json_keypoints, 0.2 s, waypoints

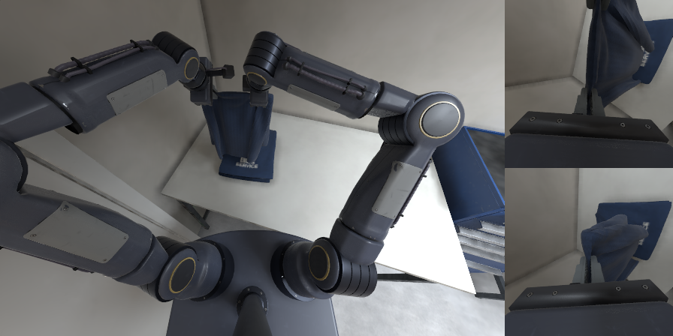R 540 -15 1254, 64 4 -77, -77 4 -64, 7. L 547 128 1254, 64 -11 -76, -77 4 -64, 6. Base. Head 0 57. Camera 43 0 1588, 54 0 -84, 0 -100 0
{"right": {"points": [463.0, -19.4, 1346.1, 550.6, -15.0, 1263.0, 529.5, -14.0, 1245.4]}, "left": {"points": [470.8, 140.5, 1345.6, 536.9, 128.3, 1245.4, 557.1, 127.3, 1262.3]}, "base": [0.0, 0.0, 0.000], "head": [0.000, 0.999]}

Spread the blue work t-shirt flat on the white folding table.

{"right": {"points": [465.4, -20.1, 1345.8, 553.9, -15.8, 1263.6, 532.4, -14.7, 1245.4]}, "left": {"points": [474.1, 139.8, 1345.2, 540.8, 127.6, 1245.2, 561.4, 126.6, 1262.8]}}
